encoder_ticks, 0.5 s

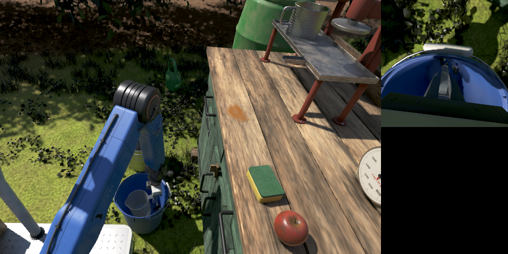R joints -66 50 121 9 10 -139, 500 463 179, -3 -1 -100, 27 -96 0, 22. Camera 572 -262 1392, 8 74 -67, 100 -3 9
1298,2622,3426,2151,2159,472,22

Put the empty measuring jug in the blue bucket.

1314,2693,3385,2344,2168,260,0
